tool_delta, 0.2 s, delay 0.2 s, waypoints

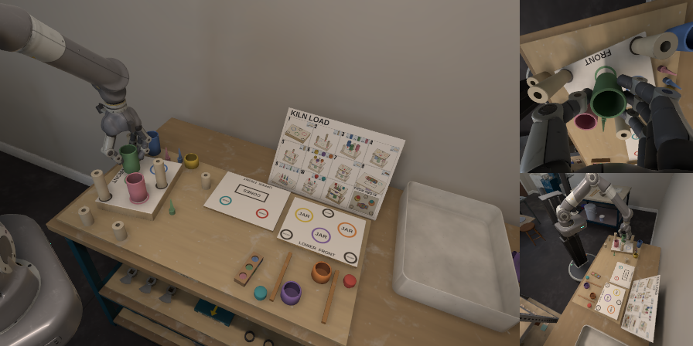R -382 723 849, 0 100 0, 60 0 80, 47, tips 0 -34 175, 30 26 177, 0 37 179, -30 27 177. Base. Camera 1711, 5 67 74, 100 -8 0

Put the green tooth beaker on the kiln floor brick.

R499500525500500499486t500509498i500500500m500487497r500500500 B500500500
